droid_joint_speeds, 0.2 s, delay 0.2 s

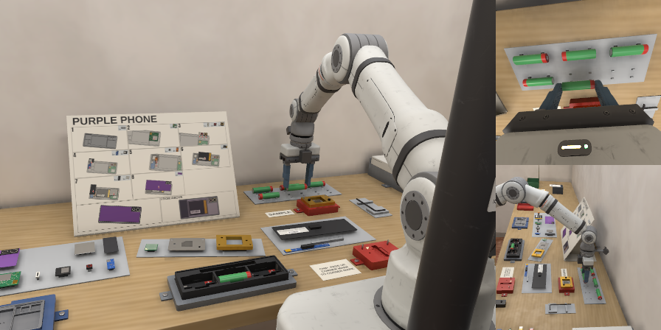R joints 11 59 64 0 56 -11, 743 -127 850, 1 0 -100, 1 -100 0, 64. Torso joints 502. Camera -317 445 1299, 89 -34 -32, -34 -94 5

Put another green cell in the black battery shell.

[-0.25, -0.50, 0.99, -0.01, -0.46, 0.25, 0.50, 0.000]
